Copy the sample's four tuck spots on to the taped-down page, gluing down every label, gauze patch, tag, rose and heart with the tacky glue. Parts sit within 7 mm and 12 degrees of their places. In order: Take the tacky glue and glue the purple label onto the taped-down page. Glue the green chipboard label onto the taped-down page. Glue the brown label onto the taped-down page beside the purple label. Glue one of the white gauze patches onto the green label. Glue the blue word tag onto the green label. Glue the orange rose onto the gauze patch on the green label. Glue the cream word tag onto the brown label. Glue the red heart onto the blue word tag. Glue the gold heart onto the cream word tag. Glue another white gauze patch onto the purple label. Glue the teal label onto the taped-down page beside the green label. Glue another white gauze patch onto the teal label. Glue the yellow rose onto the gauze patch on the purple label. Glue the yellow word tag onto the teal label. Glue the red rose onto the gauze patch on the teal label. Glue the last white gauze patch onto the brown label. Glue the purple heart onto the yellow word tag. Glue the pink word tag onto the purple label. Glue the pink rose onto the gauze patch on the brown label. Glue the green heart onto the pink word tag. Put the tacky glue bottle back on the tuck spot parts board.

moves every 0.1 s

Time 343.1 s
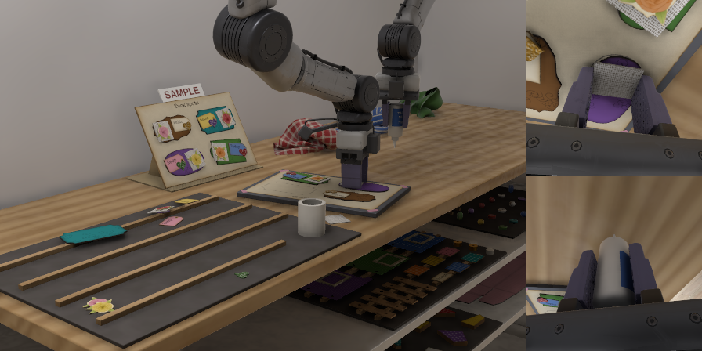C515 R573582673500600500598500478031e607476718 L545602626502600499535500594042e495523569

L500502500500500500500
hold
hold
L500500500
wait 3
L500500500500500500523
hold
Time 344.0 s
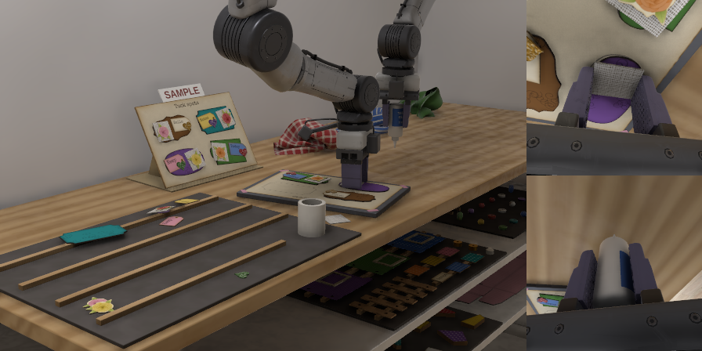C515 R573582673500600500598500478031e607477718 L546602626502600499535500594042e495523569

hold
hold
hold
hold
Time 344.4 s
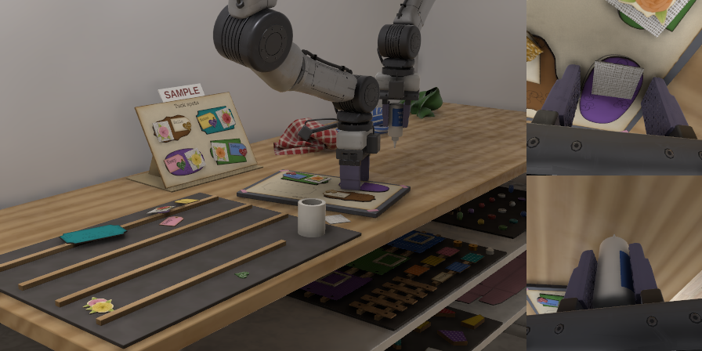C515 R573582673500600500598500478031e607476718 L546602626502600499535500594065e495523569

R497499497 L500498500
R489497490 L500493500
R478496479 L496489498500499500500
R464497466 L488486493500497500500
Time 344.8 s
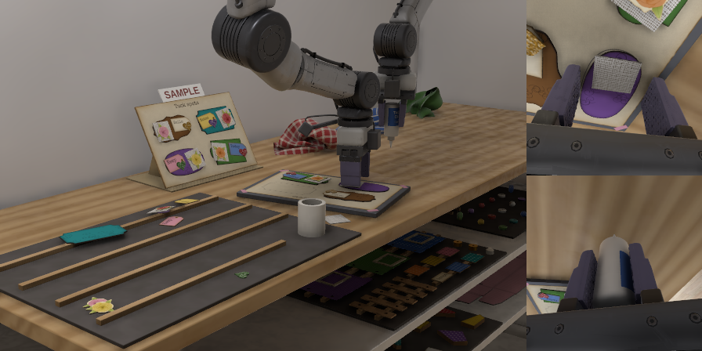C515 R569581669500600500598500478031e605479717 L545600626503600499534500594065e494523569

R455498456 L476485484500494500500
R450499452 L460486473500490500500
R450501452e459542477 L447488465500487501500
R451502453e456540474 L440491462499486501500
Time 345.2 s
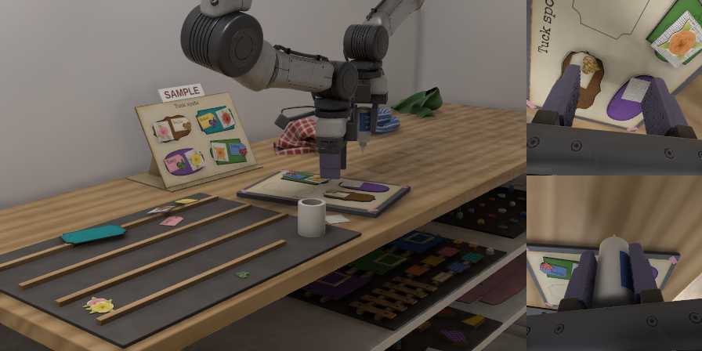C515 R550580651500600500598500478031e591496710 L531594616502600500522500598065e481523555

R451503453 L440493463500486501500
R451504454 L440496462500487500500
R452506454 L441497461500487500500
R453508455 L439497461499486501500
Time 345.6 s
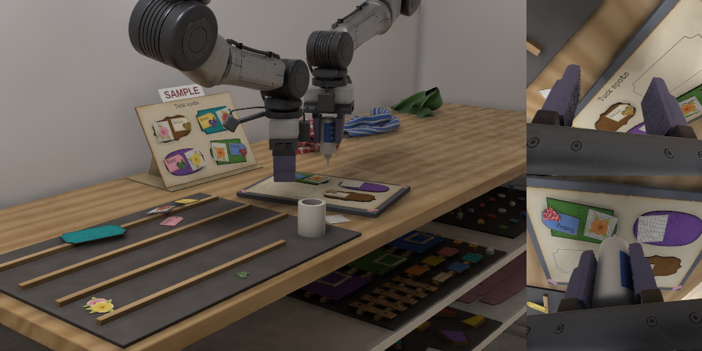C515 R530582632500600500598500478031e573510696 L507591601502600500503500600065e465518536

R459510460 L440498462499486501500
R472512472 L441499463500486501500
R485513485 L441500463500486500500
R495514495 L442501463500487500500
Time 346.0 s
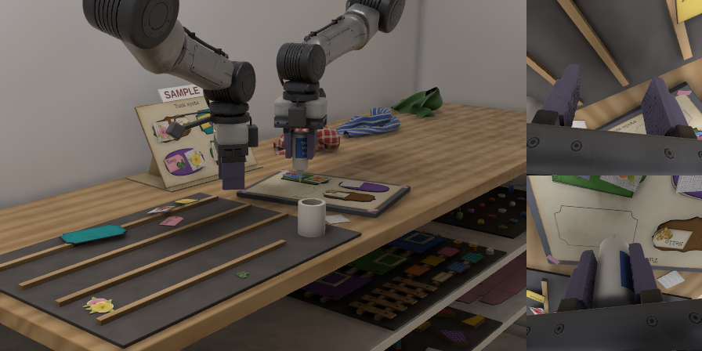C515 R517587619500600500598500478031e562517684 L482591585501600499483501599065e454507518

R499512500 L440501463500487501500
R500507500 L440501462500486501500
R499500501 L441503462500486500500
R498492502 L441504462500487500500
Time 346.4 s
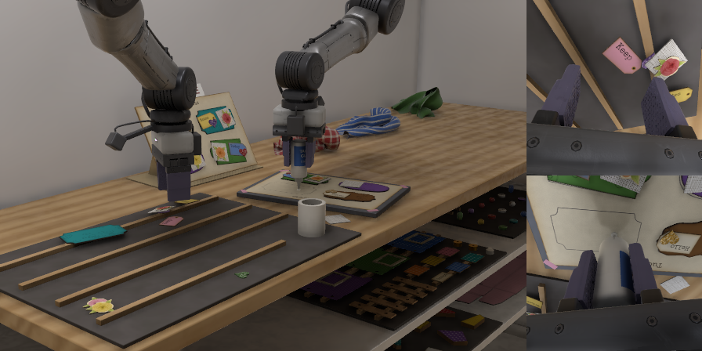C515 R517590619500600500598500478031e561518682 L458591570501600500465501594065e446495506

R491488506 L441505463500487501500
R476492513e483494508 L443507464500487501500
R469498516 L449509468500488501500
R479500511 L463510477500491500500
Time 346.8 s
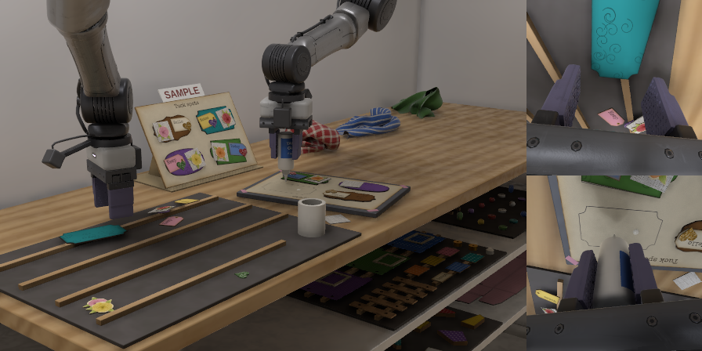C515 R509587623500600500598500478031e556516685 L435594555500600500448500586065e442487501

L481510487500495500500
R502500500 L494507495500498500500
hold
hold
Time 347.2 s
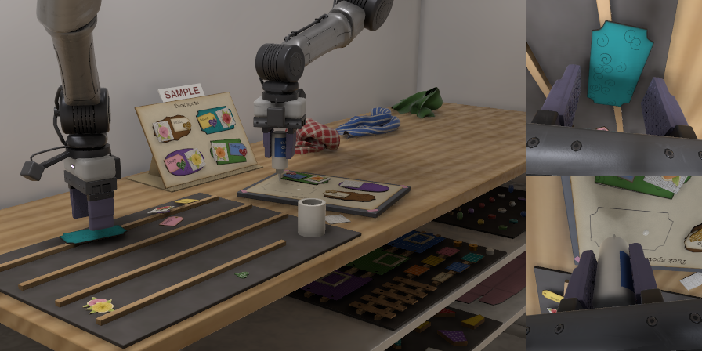C515 R508587624500600500598500478031e555515685 L430597552500600500444500583065e442487502

hold
R499506500500500500504 L500504500
R499511501 L499508500
R499510500 L500511500
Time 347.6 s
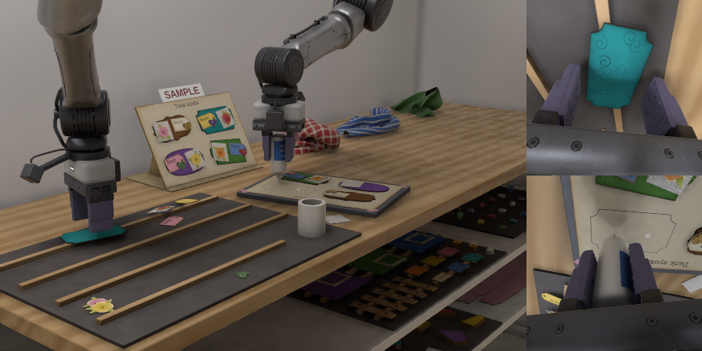C515 R507589624500600500598500478031e555516684 L430598552500600500444500583065e442488502

R500503500 L500512500
R500494500 L500510500
R500489500 L500507500
R500491500
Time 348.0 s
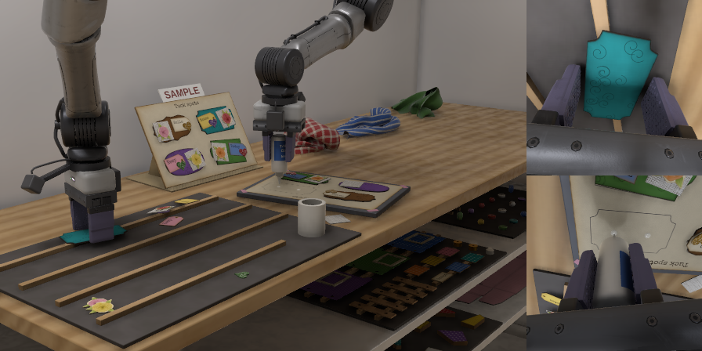C515 R507588624500600500598500478031e555515685 L430602552500600500444500583065e443491505

hold
R500499500
hold
R500498501500500500506 L500500500500500500496
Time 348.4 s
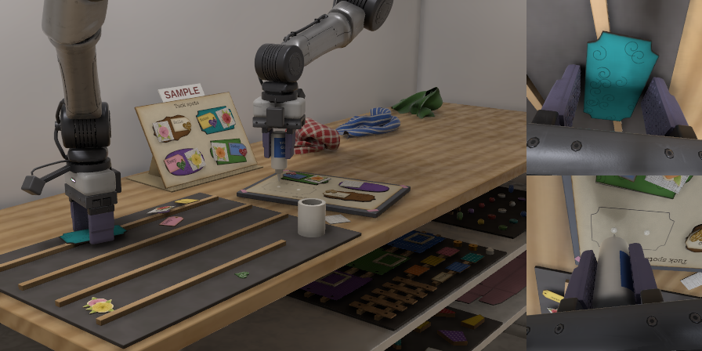C515 R507587624500600500598500478031e555515685 L430603552500600500444500583065e443491505

R502488502
R506474507
R517462520
R529457535 L500500501500500500496
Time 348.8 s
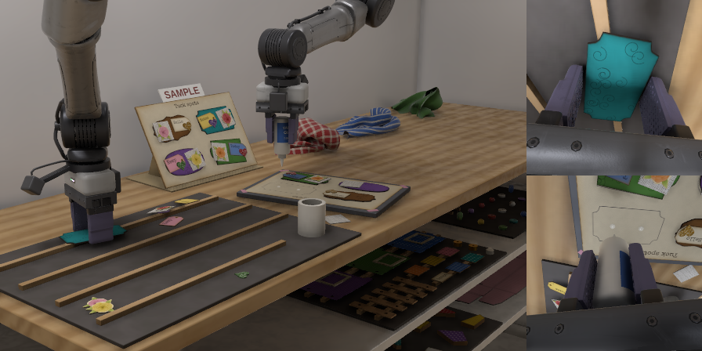C515 R510578627500600500598500478031e558513691 L429603552500600500444500583061e443491505

R540462546
R545470551 L500500501500500500496
R548479554
R549484556 L500500499500500500496
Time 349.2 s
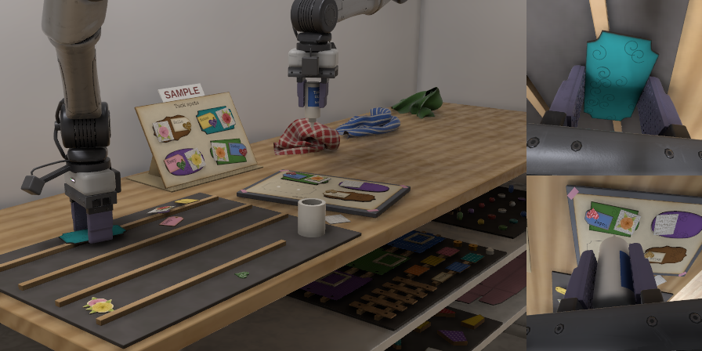C515 R527565647500600500598500478031e577499709 L429603552500600500444500583056e443491505

R549489557
R550493556e551444529
R549497554
R545500552
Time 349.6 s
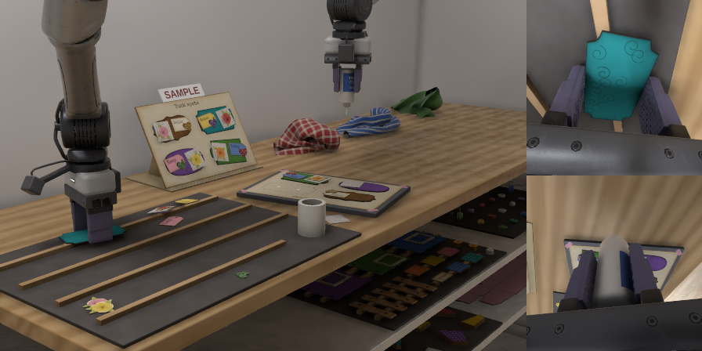C515 R547561670500600500598500478031e598477722 L430603552500600500444500583055e443491505

R535503540 L500496500
R522505526 L500491500
R510504511 L499484500
L499480500
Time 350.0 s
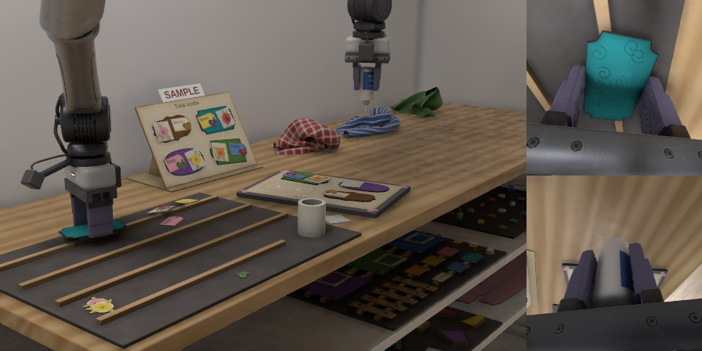C515 R558563682500600500598500478031e607466724 L430599552500600500444500583055e443489503

L500486500
hold
hold
L500500501
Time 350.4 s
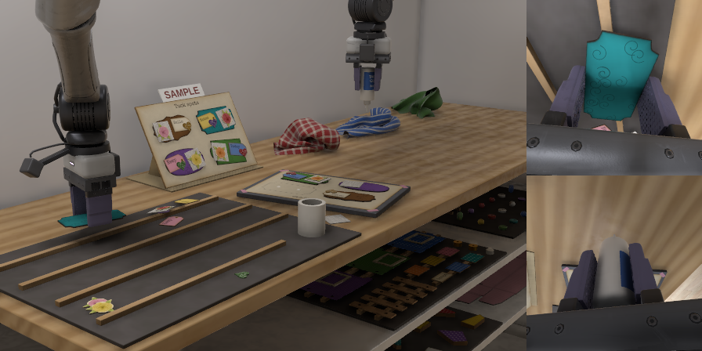C515 R558563682500600500598500478031e607466724 L430596552500600500444500583055e442487501

L501499502500499500500
L508495507500494500500
L518492515500486500500
L534491528500476500500
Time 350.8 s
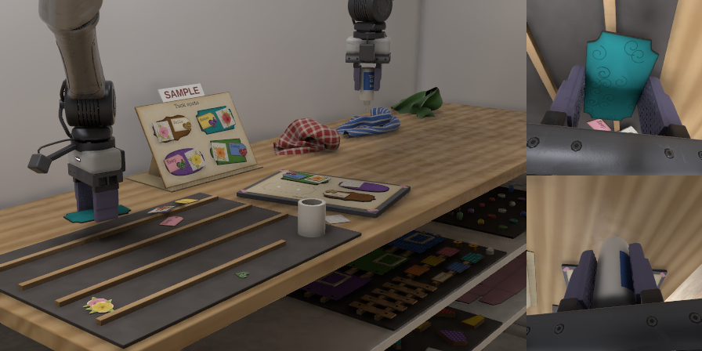C515 R558563682500600500598500478031e607466724 L433594554500600500437500578055e443487501

L547493539500468500500
L555496546500463500500
L555498546500462500500
L554499545500462500500
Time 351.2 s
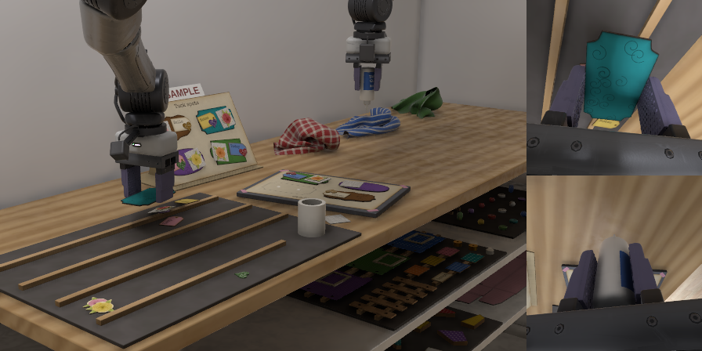C515 R558563682500600500598500478031e607466724 L453592572500600500408500539055e452499505

L553499545500462500500
L554500545500462500500
L554501545500463500500e546534530
L554503545500463500500e550531533
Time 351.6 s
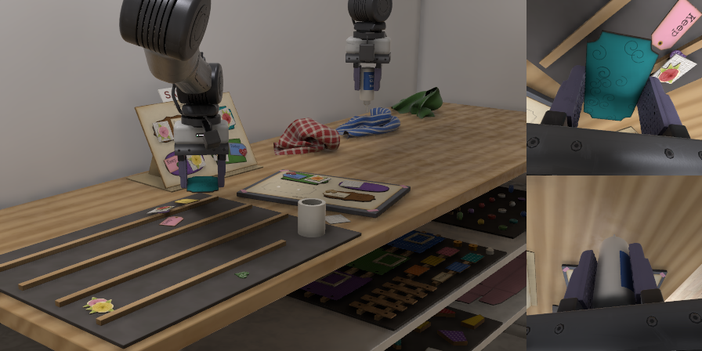C515 R558563682500600500598500478031e607466724 L475592590500600500401500487055e470513515

L553504546500463501500e554528536
L554506545500462500500
L554507545500462500500
L552510543500463500500
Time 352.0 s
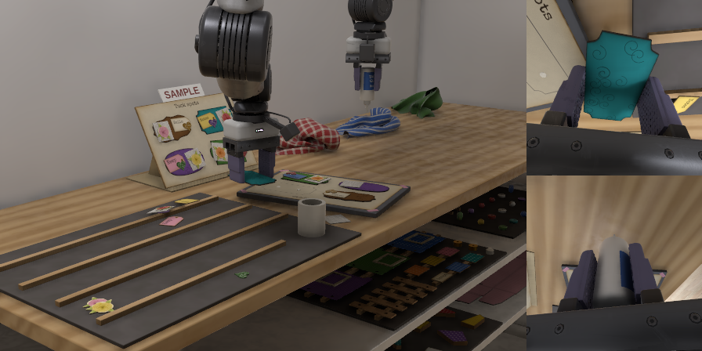C515 R558563682500600500598500478031e607466724 L497594608500600500422500438055e493523531

L547513540500466501500
L535515529501474501500
L521515517501483500500
L507513506500491500500
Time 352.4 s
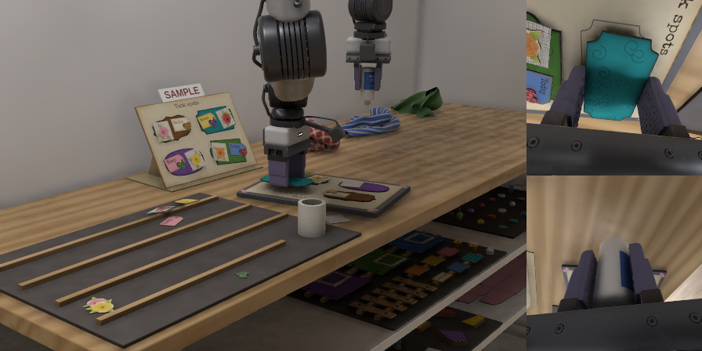C515 R558563682500600500598500478031e607466724 L512600621500600500450500413055e511525544

L502510502
L500506501
L500504500
hold
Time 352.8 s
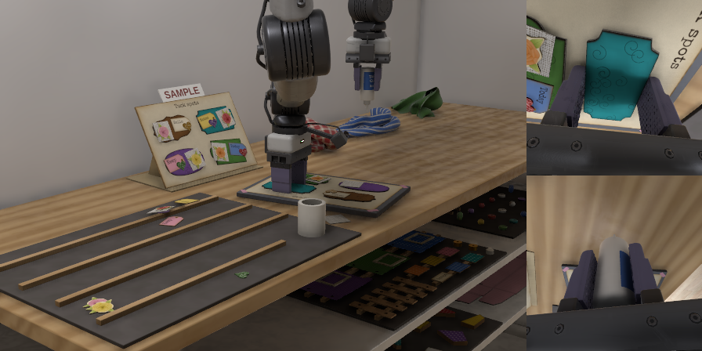C515 R558563682500600500598500478031e607466724 L512603622500600500453500412055e512525546

hold
L500501500500500500510
L500501500500500500507
R500499500
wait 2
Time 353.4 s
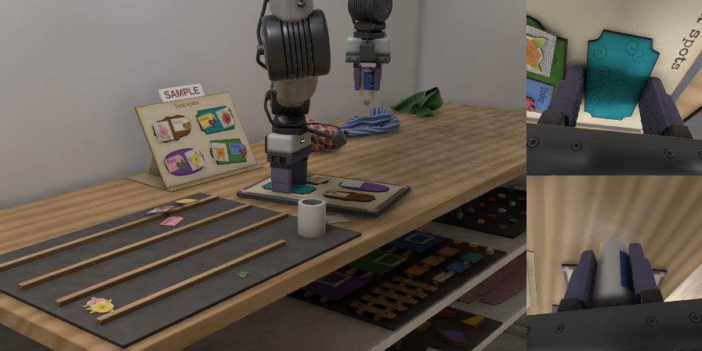C515 R558563682500600500598500478031e607466724 L513603622500600500453500412062e512525546

L499502498
L499501498
L499496498
R498500498 L499490498500502500500
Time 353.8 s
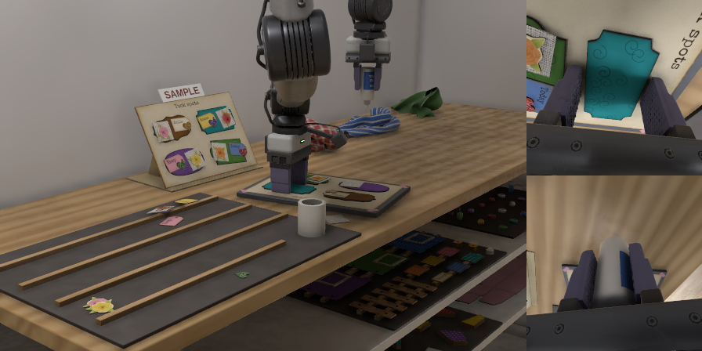C515 R558563682500600500598500478031e607466724 L512602621500600500453500412062e512525546

R491500490 L501485498500509500500e492500492
R482501480 L503485495500518500500e486500490
R468503464 L505484485500531500500e479500482
R458505453 L510484476500542500500e474499476
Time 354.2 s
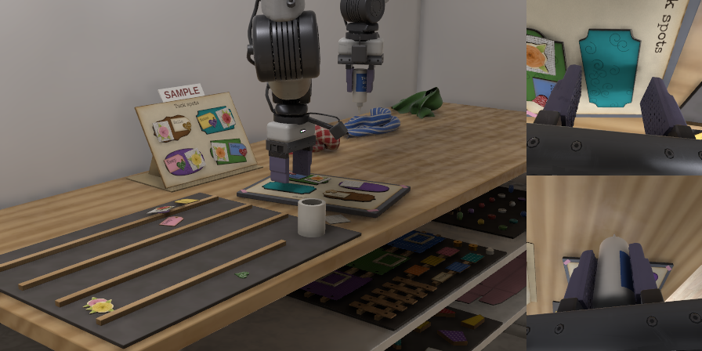C515 R551563675500600500598500478031e601474722 L514596619500600500433500426062e507525541

R451507446 L513487469500547500500e470498474
R451508446 L514492467500548500500
R452510447 L515495467500548500500
R453513447e446545465 L516497466499549500500
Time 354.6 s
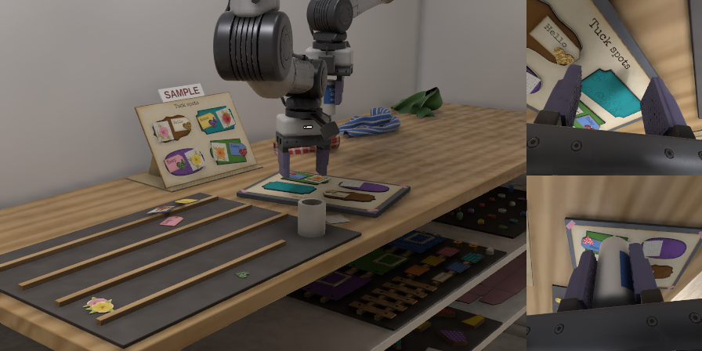C515 R531567653500600500598500478031e581496712 L519592606500600500401500484062e495524531

R453517447 L515500466499548500500
R454521449 L514502467499548499500
R459529453 L515505466500548499500
R465535460 L515508467500548499500e474494498
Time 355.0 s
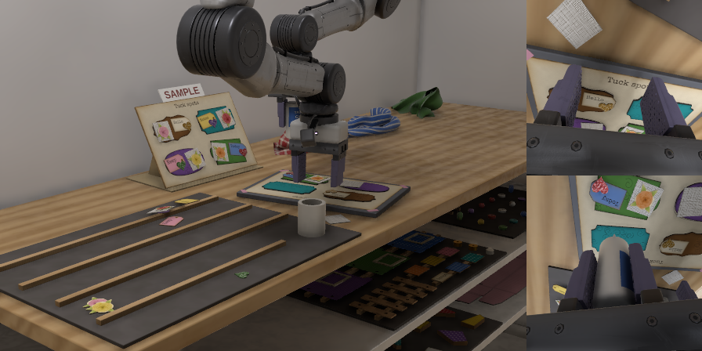C515 R513576632500600500598500478031e561511695 L525592592500600500414500550062e484521526

R477533474 L514512470500547500500e477496504
R489525488 L511516475500544500500
R498514499 L508516484500534500500
R501505501 L505513492499522500500
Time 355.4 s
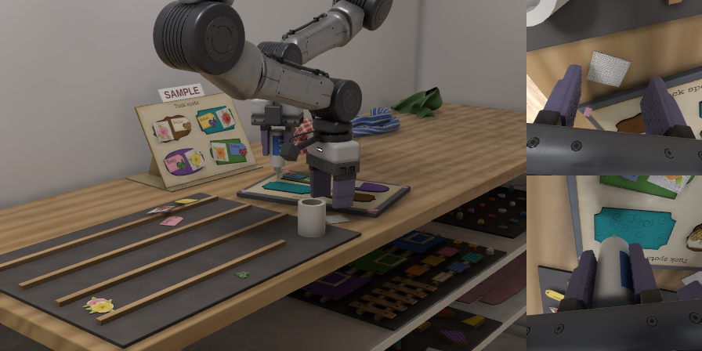C515 R507586625500600500598500478031e555515685 L530598581500600500458500591062e477520529

L501507498500511500500
hold
R500500500
hold
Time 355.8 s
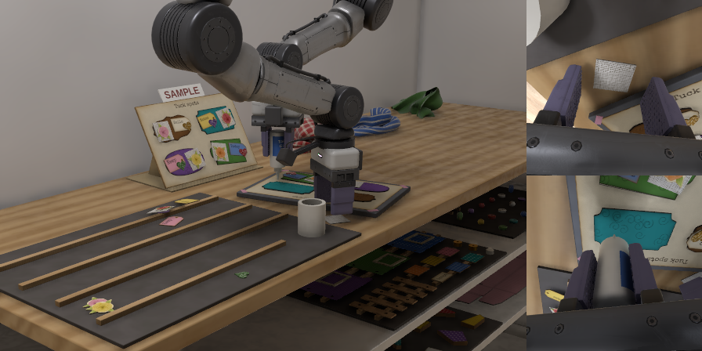C515 R507587625500600500598500478031e555515686 L531600581500600500467500594062e476520530

hold
hold
R500506500500500500504 L500504500500500500494
R500511500 L501509500
R501509500 L501512500
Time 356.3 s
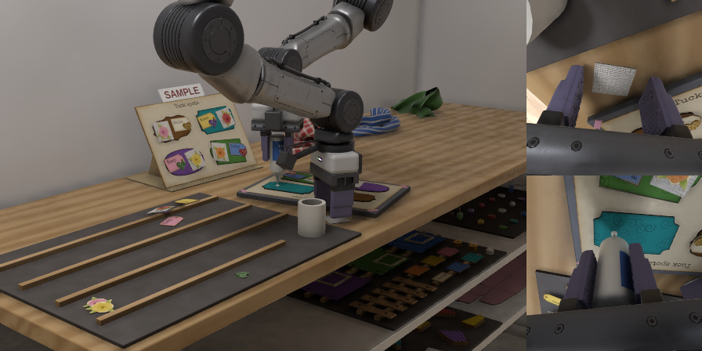C515 R507589625500600500598500478031e555516685 L531602581500600500467500594056e477521530

R500502500 L501512500500499500494
R500494500 L500510500499499500494
R500490500 L500512498498500500495
R501491501 L500512497
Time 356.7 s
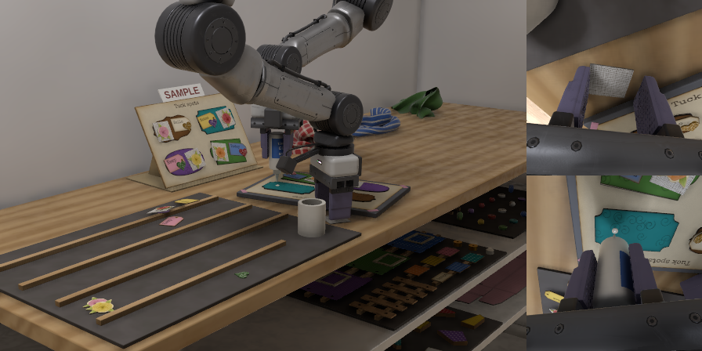C515 R506587625500600500598500478031e555515685 L531603582500600503466497594048e477521531

L501512496497500500500
hold
hold
R501499500
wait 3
R502499500
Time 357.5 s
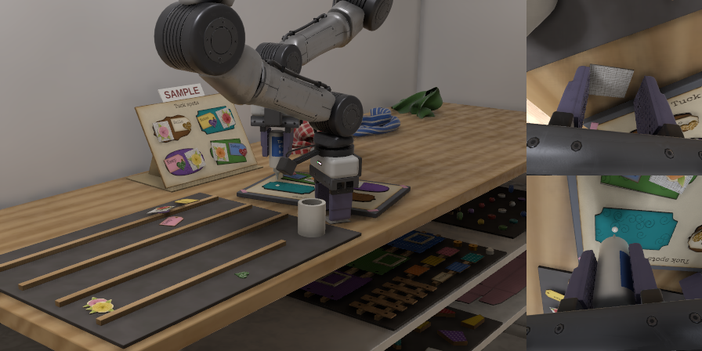C515 R506587625500600500598500478031e555515685 L531603582500600504466496594048e477521530

hold
hold
hold
R499487500 L501504496
R494474499 L500497496
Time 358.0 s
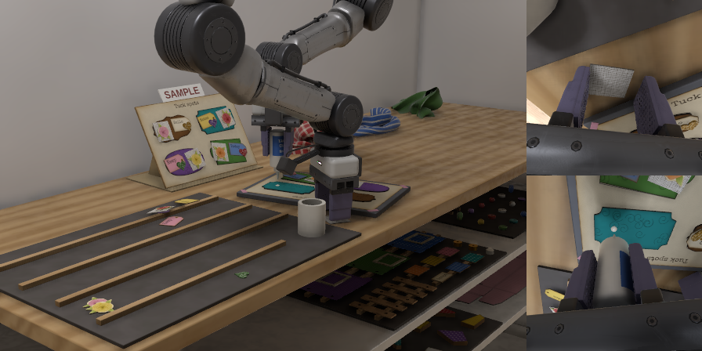C515 R507585625500600500598500478031e555515686 L531603582500600504465496594048e477521530

R478460496 L498492495
R466456492 L496489497
R470468494 L496492499
R488488497 L498497500
